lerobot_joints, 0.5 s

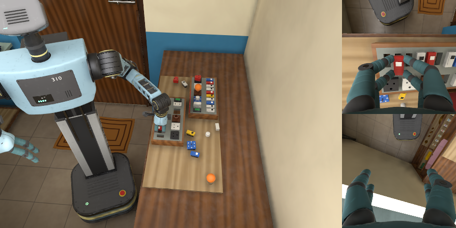R joints 127 44 -101 115 -60 93 159, 380 -130 427, 0 0 -100, 0 100 0, 112, tips 19 -66 131, 19 66 131, -19 66 131, -19 -66 131. L joints -49 12 40 134 -145 101 139, 144 418 89, -11 -2 -99, -92 38 10, 15, tips 19 15 129, 19 -16 130, -19 -16 130, -19 15 130. Torso joints 806. Base. Camera 926 226 1132, -62 20 -76, 30 95 0
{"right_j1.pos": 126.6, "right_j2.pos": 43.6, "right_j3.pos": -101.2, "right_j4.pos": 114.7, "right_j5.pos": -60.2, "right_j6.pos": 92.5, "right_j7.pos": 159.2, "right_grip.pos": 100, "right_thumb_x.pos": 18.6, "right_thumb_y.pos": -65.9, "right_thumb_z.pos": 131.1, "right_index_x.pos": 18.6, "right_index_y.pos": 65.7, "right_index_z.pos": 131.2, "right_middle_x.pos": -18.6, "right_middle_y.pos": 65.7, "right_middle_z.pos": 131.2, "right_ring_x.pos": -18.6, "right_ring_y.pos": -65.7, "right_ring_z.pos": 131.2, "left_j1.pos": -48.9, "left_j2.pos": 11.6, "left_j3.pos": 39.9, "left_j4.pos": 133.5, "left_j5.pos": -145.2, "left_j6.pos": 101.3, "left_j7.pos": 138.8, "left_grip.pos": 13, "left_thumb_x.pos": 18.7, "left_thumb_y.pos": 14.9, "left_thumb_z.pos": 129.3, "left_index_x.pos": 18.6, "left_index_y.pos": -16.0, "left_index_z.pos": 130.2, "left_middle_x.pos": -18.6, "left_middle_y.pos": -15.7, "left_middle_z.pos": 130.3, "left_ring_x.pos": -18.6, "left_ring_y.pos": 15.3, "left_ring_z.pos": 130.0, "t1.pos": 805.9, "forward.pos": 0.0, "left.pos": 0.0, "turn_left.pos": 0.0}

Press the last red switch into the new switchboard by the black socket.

{"right_j1.pos": 126.5, "right_j2.pos": 43.6, "right_j3.pos": -101.2, "right_j4.pos": 114.7, "right_j5.pos": -60.3, "right_j6.pos": 92.5, "right_j7.pos": 159.2, "right_grip.pos": 100, "right_thumb_x.pos": 18.6, "right_thumb_y.pos": -65.8, "right_thumb_z.pos": 131.2, "right_index_x.pos": 18.6, "right_index_y.pos": 65.7, "right_index_z.pos": 131.2, "right_middle_x.pos": -18.6, "right_middle_y.pos": 65.7, "right_middle_z.pos": 131.2, "right_ring_x.pos": -18.6, "right_ring_y.pos": -65.7, "right_ring_z.pos": 131.2, "left_j1.pos": -48.6, "left_j2.pos": 11.6, "left_j3.pos": 38.7, "left_j4.pos": 131.7, "left_j5.pos": -146.1, "left_j6.pos": 99.7, "left_j7.pos": 138.3, "left_grip.pos": 0, "left_thumb_x.pos": 18.6, "left_thumb_y.pos": -13.6, "left_thumb_z.pos": 112.6, "left_index_x.pos": 18.6, "left_index_y.pos": 26.9, "left_index_z.pos": 97.7, "left_middle_x.pos": -18.6, "left_middle_y.pos": 27.3, "left_middle_z.pos": 96.3, "left_ring_x.pos": -18.6, "left_ring_y.pos": -26.2, "left_ring_z.pos": 98.3, "t1.pos": 805.9, "forward.pos": 0.0, "left.pos": 0.0, "turn_left.pos": 0.0}
